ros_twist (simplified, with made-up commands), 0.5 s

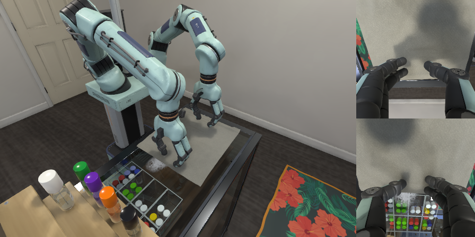R 672 -370 973, 1 0 -100, 100 2 1, 44, tips 0 -34 177, 15 32 178, -15 33 178. L 667 -138 996, 3 0 -100, -100 -2 -3, 40, tips 0 32 176, 15 -31 177, -15 -31 177. Camera 974 -700 1487, -50 61 -61, 78 63 -1

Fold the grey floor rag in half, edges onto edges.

right_twist: {linear: {x: 0.000, y: 0.000, z: 0.000}, angular: {x: 0.00, y: 0.00, z: 0.00}}
right_gripper: {position: 0.046}
right_thumb: {thumb_x: 0.000, thumb_y: 0.003, thumb_z: 0.001}
right_index: {index_x: 0.000, index_y: 0.000, index_z: 0.000}
right_middle: {middle_x: 0.000, middle_y: 0.000, middle_z: 0.000}
left_twist: {linear: {x: 0.000, y: 0.054, z: 0.012}, angular: {x: 0.00, y: 0.00, z: 0.00}}
left_gripper: {position: 0.044}
left_thumb: {thumb_x: 0.000, thumb_y: 0.010, thumb_z: 0.004}
left_index: {index_x: 0.000, index_y: -0.010, index_z: 0.004}
left_middle: {middle_x: 0.000, middle_y: -0.010, middle_z: 0.004}
